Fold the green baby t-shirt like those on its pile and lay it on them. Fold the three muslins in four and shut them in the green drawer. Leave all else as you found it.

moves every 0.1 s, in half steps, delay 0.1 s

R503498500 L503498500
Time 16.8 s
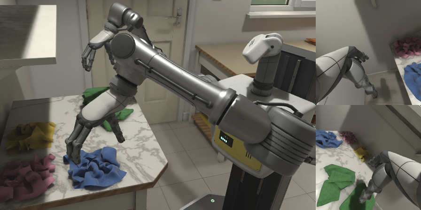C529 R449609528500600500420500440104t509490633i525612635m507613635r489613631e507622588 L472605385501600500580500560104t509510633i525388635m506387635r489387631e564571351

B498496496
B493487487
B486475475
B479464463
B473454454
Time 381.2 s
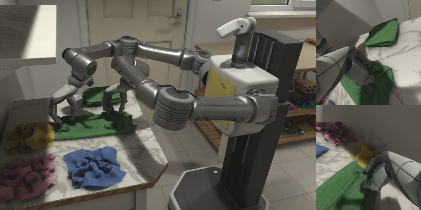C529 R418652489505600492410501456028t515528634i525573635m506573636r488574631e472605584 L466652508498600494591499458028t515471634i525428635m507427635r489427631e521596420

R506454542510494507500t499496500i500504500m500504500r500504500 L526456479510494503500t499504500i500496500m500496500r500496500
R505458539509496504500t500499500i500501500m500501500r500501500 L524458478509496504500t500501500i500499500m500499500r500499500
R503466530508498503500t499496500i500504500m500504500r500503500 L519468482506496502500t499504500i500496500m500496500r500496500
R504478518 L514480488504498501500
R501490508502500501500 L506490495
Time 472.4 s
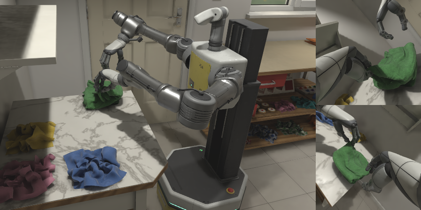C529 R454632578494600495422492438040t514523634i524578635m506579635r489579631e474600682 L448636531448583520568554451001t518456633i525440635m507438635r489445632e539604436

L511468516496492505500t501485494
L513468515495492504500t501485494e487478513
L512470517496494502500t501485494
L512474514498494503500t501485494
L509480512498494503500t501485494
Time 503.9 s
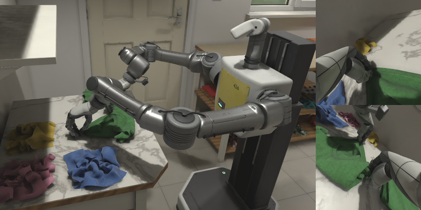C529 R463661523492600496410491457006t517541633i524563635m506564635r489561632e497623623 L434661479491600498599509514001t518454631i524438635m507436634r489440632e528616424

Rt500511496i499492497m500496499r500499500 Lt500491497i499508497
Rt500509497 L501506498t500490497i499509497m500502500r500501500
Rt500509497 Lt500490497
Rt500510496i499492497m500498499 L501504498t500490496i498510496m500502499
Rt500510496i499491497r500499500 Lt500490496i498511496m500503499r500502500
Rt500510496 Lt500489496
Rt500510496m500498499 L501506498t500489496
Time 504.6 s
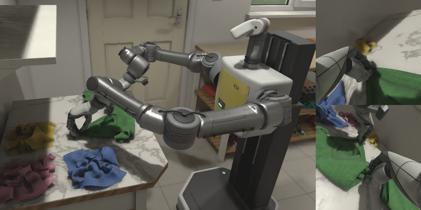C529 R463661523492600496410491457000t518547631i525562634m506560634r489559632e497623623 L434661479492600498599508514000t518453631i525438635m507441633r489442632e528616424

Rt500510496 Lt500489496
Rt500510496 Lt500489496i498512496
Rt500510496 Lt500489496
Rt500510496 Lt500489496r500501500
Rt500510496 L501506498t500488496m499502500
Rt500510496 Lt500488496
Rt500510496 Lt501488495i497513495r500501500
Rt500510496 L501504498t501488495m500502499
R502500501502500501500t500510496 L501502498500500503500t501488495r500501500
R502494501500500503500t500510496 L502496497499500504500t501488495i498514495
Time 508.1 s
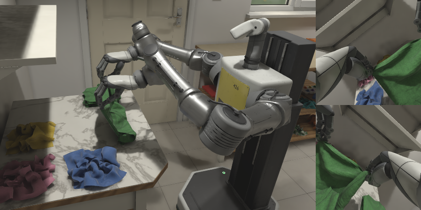C529 R455618516455588485417452471000t518548631i525562634m506560634r489558632e494607617 L462618464452587493586549514000t518452633i525439636m506445633r489447632e552596395

R519446492498502509500t500511496 L542448494498498506500t501486494
R520446493497502508500t500511496 L542448497497498508500t501486494
R520446493498502506500t500512495 L540446498498498506500t501486494
R521446496498502506500t500512495i499490496m500497499r500499500e496480482 L540446500499498504500t501486494
R524446495t500512495 L540446500500496503500t501486494
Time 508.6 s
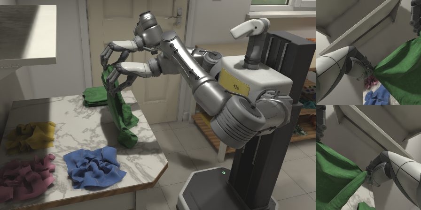C529 R459604514449584484420447474000t518547632i524562635m506559634r489558632e494600613 L472605462447584491583554514000t518452633i525439636m506445633r489447632e558588392

R527448498t500512495 L540446500t501486494
R533446500500502503500t500512495 L540446503499498502500t501486494
R536444502t500512495 L540446503499498502500t501486494
R540444503t500512495 L543446503499496502500t501486494
R541444506499502502500t500512495 L542446504t501486494
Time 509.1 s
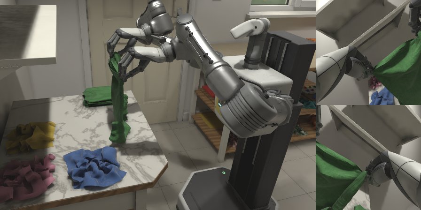C529 R466591514447583484421444475000t518547632i525562635m506559634r489557631e494592609 L482591463445583489581556516000t518452633i525439636m506445633r489447632e562580392

R544444506t500512495 L544444506500498503500t501486494
R545444507t500512495e519448495 L541444506500498503500t501486494
R544448506500502500500t500512495e523444500 L538448506t501486494
R540454508499502502500t500512495e524450501 L535454507500498500500t501486494
R531468506t500512495e519464502 L526468505t501486494
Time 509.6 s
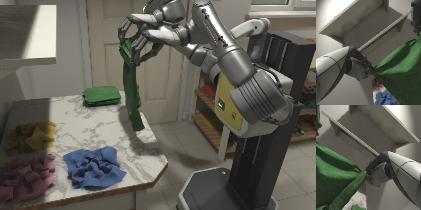C529 R478576516446582484421443477000t518547632i525562635m506559634r489557631e499577608 L493576464444582488580557518000t518452633i525439636m506445633r489447632e568571394

R519480505t500512495e515474504 L515480504500498500500t501486494
R509490502t500512495e509486502 L506490502t501486494
R504496501t500512495 L504496501t501486494
Rt500512495 Lt501486494
Rt500512495 Lt501486494
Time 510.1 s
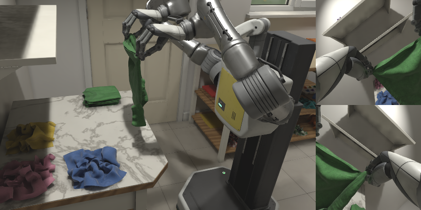C529 R480574516446582484421443477000t518547632i525562635m506559634r489557631e502574609 L495574465444582488580557519000t518452633i525439636m506445633r489447632e568569395

Rt500512495 Lt501486494
Rt500512495 L502498501t501486494
Rt500512495 Lt501486494
Rt500512495 L500498503t501486494
Rt500512495 L502498501499500502500t501486494
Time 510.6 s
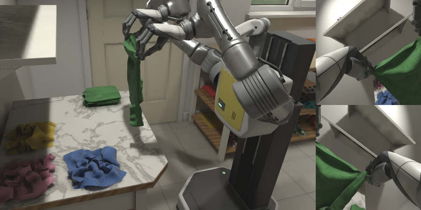C529 R480574516446582484421443477000t518547632i525562635m506559634r489557631e502574609 L495574465444582488580557519000t518452633i525439636m506445633r489447632e568569395

Rt500512495 Lt501486494
Rt500512495 Lt501486494
Rt500512495 Lt501486494
Rt500512495 Lt501486494
Rt500512495 Lt501486494
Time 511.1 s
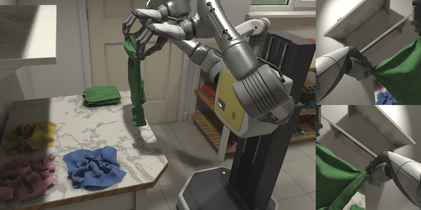C529 R480574516446582484421443477000t518547632i525562635m506559634r489557631e502574609 L495574465444582487580558518000t518452633i525439636m506445633r489447632e568569395

Rt500512495 Lt501486494
Rt500512495 Lt501486494
Rt500512495 Lt501486494
Rt500512495 Lt501486494
Rt500512495 Lt501486494
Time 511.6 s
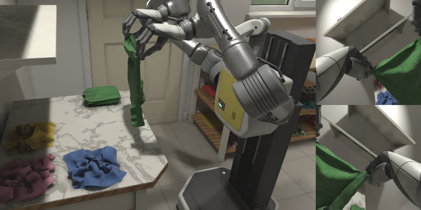C529 R480574516446582484421443477000t518547632i525562635m506559634r489557631e502574609 L495574465444582487580558518000t518452633i525439636m506445633r489447632e568569395

Rt500512495 Lt501486494
Rt500512495 Lt501486494
Rt500512495 Lt501486494
Rt500512495 Lt501486494
Rt500512495 Lt501486494
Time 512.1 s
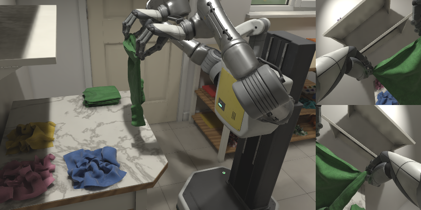C529 R480574516446582484421443477000t518547632i525562635m506559634r489557631e502574609 L495574465444582487580558518000t518452633i525439636m506445633r489447632e568569395

Rt500512495 Lt501486494
Rt500512495 Lt501486494
Rt500512495 Lt501486494
R507498500t500512495 L508498503t501486494
R515498504t500512495e508490503 L516498505t501486494
R531496512501502498500t500512495e521472511 L533496510501500498500t501486494
R549494518t500512495e535458520 L549494515501498496500t501486494
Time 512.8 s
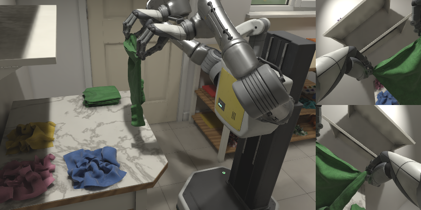C529 R481574516446582484421443477000t518547632i525562635m506559634r489557631e502573609 L496574465444582487580558518000t518452633i525439636m506445633r489447632e568568395

R564492521502502497500t500512495e535458520 L563494520501498496500t501486494
R569494525501502496500t500512495e540458520 L570496521501498496500t501486494
R566496523502502494500t500512495e546456522 L568496519502500494500t501486494e528464509
R563498520502502494500t500512495e545458520 L564496519500500493500t501486494e547450511
R557496518502502494500t500512495e537466514 L558496517500498493500t501486494e543456510
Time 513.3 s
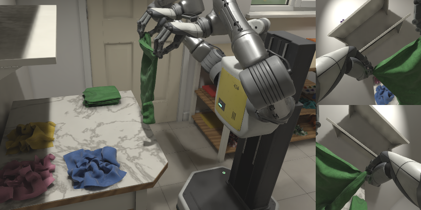C529 R496573522447584486419446477000t518547632i525562635m506559634r489557631e513561614 L511573470447584488581555520000t518452633i525439636m506445633r489447632e572562397

R548496516502500494500t500512495e531474512 L546496512502498494500t501486494e523474510
R533498510502500494500t500512495e523480510 L531500509502498494500t501486494e511486506
R519502505502502494500t500512495 L519502505502500494500t501486494e510490503
R512512504502502494500t500512495 L512512501500500493500t501486494e514490501
R509526502501502496500t500512495 L507524500t501486494e511496499
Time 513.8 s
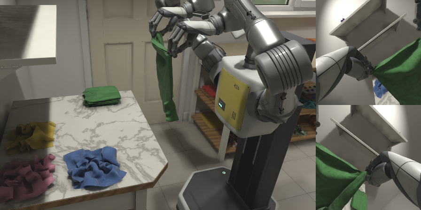C529 R506573525451586488417450478000t518547632i525562635m506559634r489557631e520555617 L521573473451587488584550521000t518452633i525439636m506445633r489447632e579555399

R508542503501500496500t500512495 L506542502501500496500t501486494e501506496
R506556502502500494500t500512495 L504558501502500494500t501486494
R504568501502502494500t500512495 L504568498502500494500t501486494
R504574498502502494500t500512495 L504574498501500496500t501486494
R506572499501500496500t500512495 L504574501501500496500t501486494
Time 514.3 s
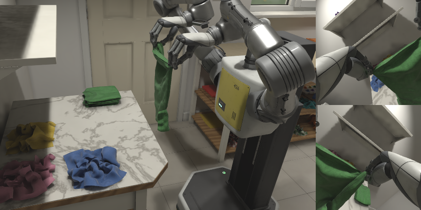C529 R508585526455589489414454478000t518547632i525562635m506559634r489557631e518557616 L522585473455589489586546522000t518452633i525439636m506445633r489447632e579556398

R504568501501500496500t500512495 L504568501502500494500t501486494
R502560501502502494500t500512495 L500558500502500494500t501486494
R496548499502502494500t500512495 L497546498502500494500t501486494
R484538495502500494500t500512495 L486538495500500493500t501486494
R470532493500500493500t500512495e486520505 L470534493500500493500t501486494
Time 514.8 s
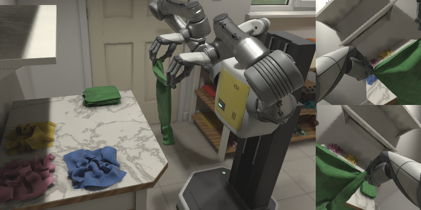C529 R508602526459591491412458478000t518547632i525562635m506559634r489557631e512561613 L522602472459591490588542522000t518452633i525439636m506445633r489447632e574561397

R457528490500500493500t500512495 L456530489502500494500t501486494
R447526487502500494500t500512495 L445526486502500494500t501486494
R442526483502500494500t500512495 L442526483501500496500t501486494
R441526485501500496500t500512495 L442526483501500496500t501486494
R444528487499500494500t500512495 L447528484502500494500t501486494
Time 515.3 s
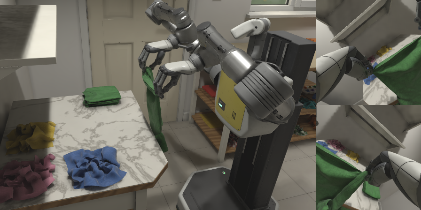C529 R496610523465593492409464478000t518547632i525562635m506559634r489557631e508567614 L510610470465593491590536523000t518452633i525439636m506445633r489447632e569569395

R451530488500500493500t500512495 L451530485503500492500t501486494
R457534490503500490500t500512495 L455532486503500490500t501486494
R459536488504500488500t500512495 L457536487503500490500t501486494e485526496
R459538488503500487500t500512495e478538496 L459538488504500488500t501486494
R460538490501500488500t500512495e478538496 L460540490504500488500t501486494
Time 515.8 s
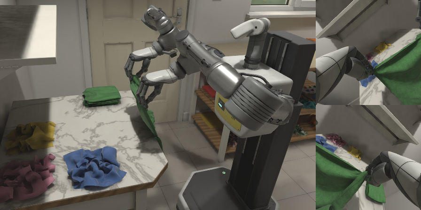C529 R483619520473596494407472477000t518547632i525562635m506559634r489557631e503575614 L497619466473596493593527524000t518452633i525439636m506445633r489447632e564576393

R462538491501500488500t500512495 L460540490504500488500t501486494
R460540490503500487500t500512495 L460540490504500488500t501486494
R460538490503500487500t500512495 L460538490504500488500t501486494
R457534490501500488500t500512495 L459534488504500488500t501486494
R457530490503500490500t501512495 L457532487501500488500t501486494
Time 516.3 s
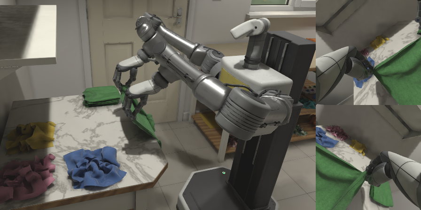C529 R472631517486599497404486477000t518547632i525562635m506559634r489557631e498584611 L486631463486599497596514524000t518452633i525439636m506445633r489447632e558585394

R456530489503500490500t501512495 L456528489503500490500t501486494
R453526489503500490500t501512495 L454526488503500490500t501486494
R451524488501500488500t500512495 L453526486503500490500t501486494
R451522488502500491500t500512495 L450522487502500491500t501486494
R450522490502500491500t501512495 L449522488502500491500t501486494
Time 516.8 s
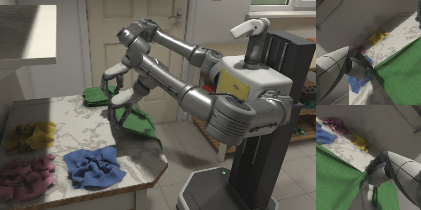C529 R459639514497600500403497476000t518547632i525562635m506559634r489557631e494590607 L474639460497600499597503525000t518452633i525439636m506445633r489447632e552591397

R449520488502500491500t501512495 L449520488503500492500t501486494
R447518487502500491500t501512495 L447518487504500491500t501486494
R450516487502500491500t500512495 L450516487503500492500t501486494
R453512489502500491500t500512495 L456514489502500494500t501486494
R463508492t501512495 L466508492501500496500t501486494
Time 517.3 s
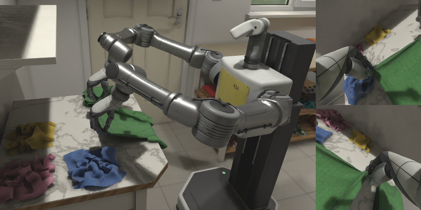C529 R446644511506600502403507476000t518547632i525562635m506559634r489557631e490595600 L460644457506600502597493524000t518452633i525439636m506445633r489447632e545596402

R479504494500500497500t501512495 L478502493501500496500t501486494
R492500497t501512495 L490500497t501486494
Rt501512495 Lt501486494
R500498500t501512495 Lt501486494
Rt501512495 Lt501486494
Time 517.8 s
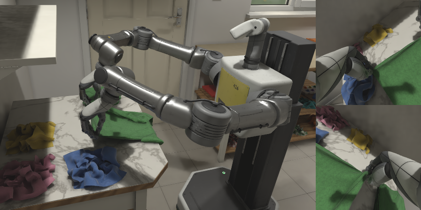C529 R441645510509600502403509476000t518547632i525562635m506559634r489557631e489596598 L456645456509600502597490524000t518452633i525439636m506445633r489447632e543597404

Rt501512495 Lt501486494
Rt501512495 Lt501486494
Rt501512495 Lt501486494
Rt501512495 Lt501486494
Rt501512495 Lt501486494
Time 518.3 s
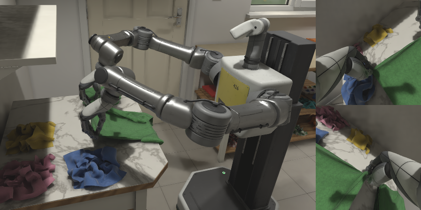C529 R441645510508600502403509476000t518547632i525562635m506559634r489557631e489596598 L456645456509600502597491524000t518452633i525439636m506445633r489447632e543597404

Rt501512495 Lt501486494
Rt501512495 Lt501486494
Rt501512495 Lt501486494
Rt501512495 Lt501486494
Rt501512495 Lt501486494
Rt501512495 Lt501486494
Rt501512495 Lt501486494 B501500500
Rt501512495 Lt501486494 B503500500
Rt501512495 Lt501486494 B505499500
Rt501512495 Lt501486494 B506499500
Rt501512495 Lt501486494 B507499500
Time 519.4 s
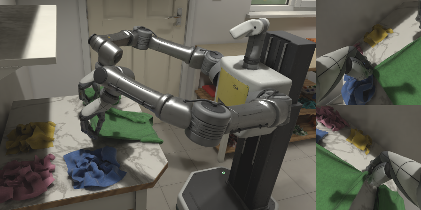C529 R440645509508600502403509476000t518547632i525562635m506559634r489557631e488596598 L455645455509600502597491524000t518452633i525439636m506445633r489447632e542597404

Rt501512495 Lt501486494 B508499500
Rt501512495 Lt501486494 B509498500
Rt501512495 Lt501486494 B510498500
Rt501512495 Lt501486494 B511498501
Rt501512495 Lt501486494 B511498501
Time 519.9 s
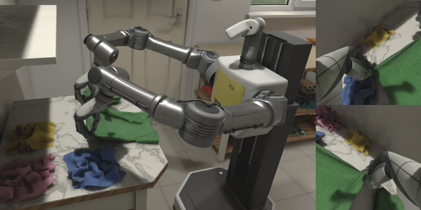C529 R436645509508600502403509476000t518547632i525562635m506559634r489557631e484596597 L450645455509600502597491524000t518452633i525439636m506445633r489447632e538597403

Rt501512495 Lt501486494 B510498500
Rt501512495 Lt501486494 B510499500
Rt501512495 Lt501486494 B509499500
Rt501512495 Lt501486494 B508499500
Rt501512495 Lt501486494 B507498500
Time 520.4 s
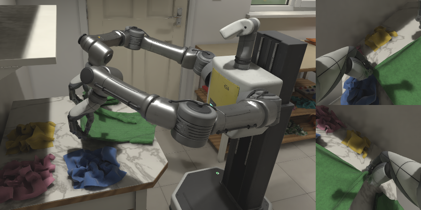C529 R430645508508600502403509476000t518547632i525562635m506559634r489557631e478596596 L445645454509600502597491524000t518452633i525439636m506445633r489447632e532597402

Rt501512495 Lt501486494 B505499500
Rt501512495 Lt501486494 B504499500
Rt501512495 Lt501486494
Rt501512495 Lt501486494
Rt501512495 Lt501486494
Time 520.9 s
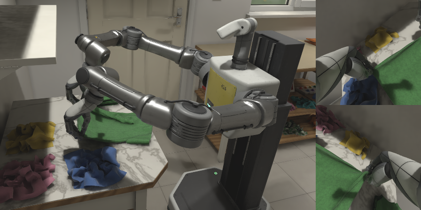C529 R428645508508600502403509476000t518547632i525562635m506559634r489557631e476596596 L442645453509600502597491524000t518452633i525439636m506445633r489447632e530597402

Rt501512495 Lt501486494
Rt501512495 Lt501486494
Rt501512495 Lt501486494
Rt501512495 Lt501486494
Rt501512495 Lt501486494
Rt501512495 Lt501486494
Rt501512495 Lt501486494
Rt501512495 Lt501486494
Rt501512495 Lt501486494
R498502499t501512495 L498502499t501486494
R492506497501500498500t501512495 L492506497t501486494
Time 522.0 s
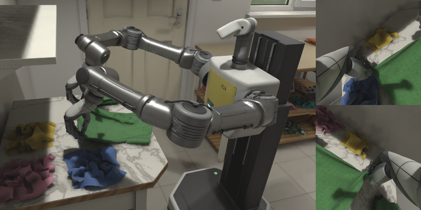C529 R428645508508600502403509476000t518547632i525562635m506559634r489557631e476596596 L443645453509600502597491524000t518452633i525439636m506445633r489447632e530597402

R484512495t501512495 L484512495500500497500t501486494
R476518495501500496500t501512495 L475518493501500496500t501486494
R470522493501500496500t501512495 L468524493502500494500t501486494
R466526492501500496500t501512495 L464528490t501486494
R464526490501500496500t501512495 L464528490501500496500t501486494
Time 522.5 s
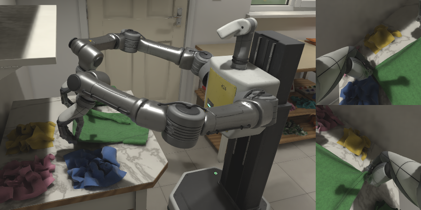C529 R422650506512599503404512476000t518547632i525562635m506559634r489557631e475599592 L436650452513599503596487524000t518452633i525439636m506445633r489447632e527600405

R466526492501500496500t501512495 L466526492501500496500t501486494
R469522491501500496500t501512495 L468522493501500496500t501486494
R475518493501500496500t501512495 L473520492t501486494
R484512495t501512495 L484514495501500498500t501486494
R491506496t501512495 L491508496t501486494
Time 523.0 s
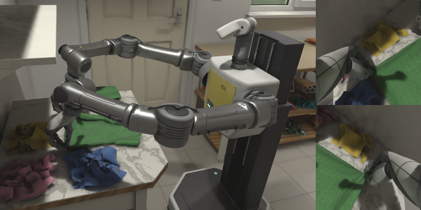C529 R414656504517598504405518476000t518547632i525562635m506559634r489557631e472604585 L428657450517599504596483524000t518452633i525439636m506445633r489447632e521605412

R497502498t501512495 Lt501486494
Rt501512495 Lt501486494
Rt501512495 Lt501486494
Rt501512495 Lt501486494
R503496500t501512495 Lt501486494
R504494498503498500500t501512495 Lt501486494
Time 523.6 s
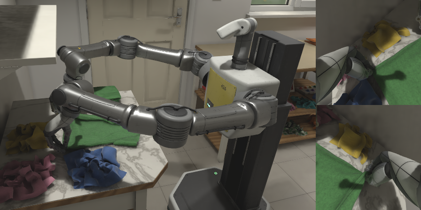C529 R413657504517599504404517476000t518547632i525562635m506559634r489557631e472605584 L427657450517598504596483524000t518452633i525439636m506445633r489447632e520606413

R504490495506496502500t501512495 L503498500503502502500t501486494
R503486492510492503500t501512495 L503498500506504502500t501486494
R506480489515490504500t501512495 L502498497508506503500t501486494
R508480483518486503500t501512495 L504498498509508504500t501486494
R509482479519484505500t501512495 L504498498512508504500t501486494
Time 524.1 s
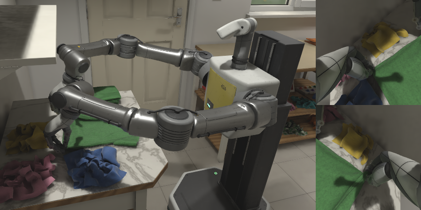C529 R413654502514598513406518472000t518547632i525562635m506559634r489557631e472602581 L427657450515599508597483520000t518452633i525439636m506445633r489447632e521607411

R507488478522484504500t501512495 L502498497514508505500t501486494
R507494475524484505500t500512495 L501498498515508507500t501486494
R508496473525484504500t500512495 L504500498515508507500t501486494
R509498472525484504500t500512495 L504500498515508507500t501486494
R509498472525484504500t500512495 L504498498515508507500t501486494
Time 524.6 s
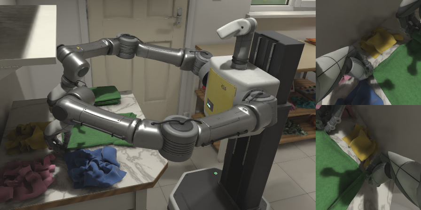C529 R414652497508594534410521462000t518547632i525562635m506559634r489557631e473598569 L427658450511598519598486511000t518452633i525439636m506445633r489447632e524611406

R508502473523486503500t500512495 L504498498515508507500t501486494
R508506476522488501500t500512495 L504498498514506505500t501486494
R509512479522488501500t500512495 L501498498511506506500t501486494
R506512482519490502500t500512495 L503498500509506504500t501486494
R505512486516492502500t500512495 L503498500509504504500t501486494
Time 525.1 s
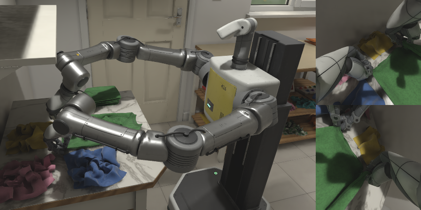C529 R415654491501584555415529456000t518547632i525562635m506559634r489557631e475597552 L427658449508595530600491503000t518452633i525439636m506445633r489447632e528618401

R504510491512494501500t500512495 L503498500506502505500t501486494
R504508495507496500500t500512495 L502500501503502502500t501486494
Rt500512495 Lt501486494
Rt500512495 Lt501486494
Rt500512495 Lt501486494
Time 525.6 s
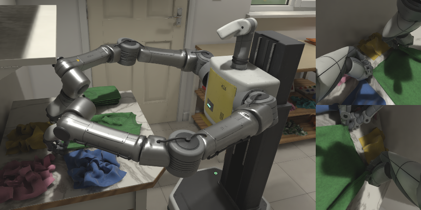C529 R416656489499580559416531456000t518547632i525562635m506559634r489557631e476598548 L427658449507594533600493501000t518452633i525439636m506445633r489447632e528620400

Rt500512495 Lt501486494
Rt500512495 Lt501486494
Rt500512495 Lt501486494
Rt500512495 Lt501486494
R502498504t500512495 Lt501486494
Rt500512495 Lt501486494
Rt500512495 Lt501486494
Rt500512495 Lt501486494
Rt500512495 Lt501486494
Rt500512495 Lt501486494
R503500502497500500500t500512495 L503496502t501486494
